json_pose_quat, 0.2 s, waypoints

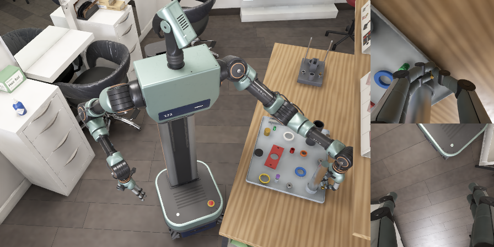R 159 -338 746, 0 0 -100, 64 77 0, 126, tips 0 -75 146, 12 74 147, -12 74 147. L 501 545 876, -4 -5 -100, 100 7 -4, 0, tips 0 8 145, 12 -3 145, -12 -8 147. Base. Camera 940 -200 2129, -63 15 -77, 31 95 -6
{"right": {"position": [0.159, -0.338, 0.746], "rotation": [0.000, 0.341, 0.940, -0.001], "gripper": 0.126, "thumb": [0.000, -0.075, 0.146], "index": [0.012, 0.074, 0.147], "middle": [-0.012, 0.074, 0.147]}, "left": {"position": [0.501, 0.545, 0.876], "rotation": [0.004, 0.682, 0.730, -0.032], "gripper": 0.000, "thumb": [0.000, 0.008, 0.145], "index": [0.012, -0.003, 0.145], "middle": [-0.012, -0.008, 0.147]}, "base": [0.000, 0.000, 0.000]}

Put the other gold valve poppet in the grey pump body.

{"right": {"position": [0.159, -0.338, 0.747]}, "left": {"position": [0.501, 0.545, 0.878], "rotation": [0.004, 0.684, 0.728, -0.033], "thumb": [0.000, 0.003, 0.143], "index": [0.012, -0.001, 0.145], "middle": [-0.012, -0.002, 0.145]}, "base": [0.000, -0.001, 0.000]}
